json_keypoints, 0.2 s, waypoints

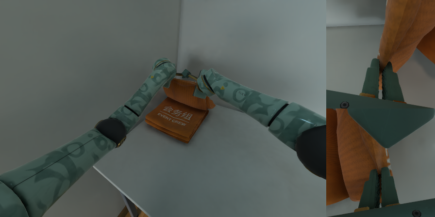R 788 67 237, 85 25 -46, 50 -11 86, 5. L 817 224 242, 86 16 -49, -51 11 -85, 7. Base. Head 20 36. Camera 193 30 507, 76 28 -58, 34 -94 0
{"right": {"points": [685.8, 37.1, 292.7, 781.7, 68.1, 226.4, 794.2, 65.4, 248.0]}, "left": {"points": [714.4, 204.3, 300.6, 810.1, 225.5, 230.2, 823.8, 222.4, 253.0]}, "base": [0.0, 0.0, 0.000], "head": [0.352, 0.621]}

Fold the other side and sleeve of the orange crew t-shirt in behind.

{"right": {"points": [673.8, 38.6, 281.9, 768.3, 69.9, 213.8, 780.8, 67.2, 234.1]}, "left": {"points": [702.9, 206.7, 289.1, 797.1, 228.2, 216.6, 811.5, 225.0, 239.5]}, "base": [-0.2, -0.1, 0.000], "head": [0.351, 0.622]}
